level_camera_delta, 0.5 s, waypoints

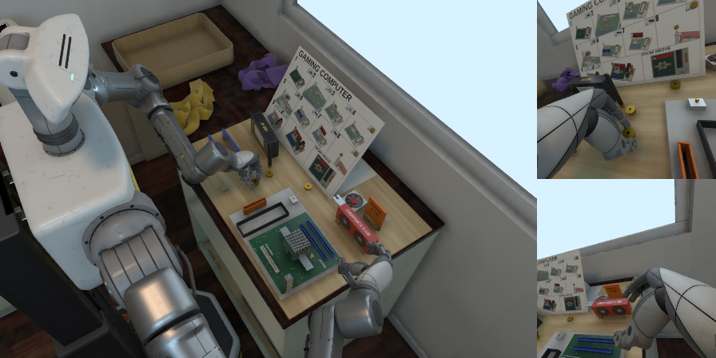R 218 947 492, -29 65 71, 93 0 38, 63, tips 12 11 134, 25 90 135, 7 90 135, -11 43 71. L -41 1104 836, 23 97 -12, -47 0 -88, 8, tips 16 -33 134, 18 -68 135, 7 -47 72, -11 -44 64. Base. Camera 1133, 0 79 61, 100 0 0

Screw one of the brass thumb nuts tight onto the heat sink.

R500500500500500500499t500500500i500500500m500500500r500500500 L530450440500519500492t501484495i502515495m500499496r500498497 B500500500
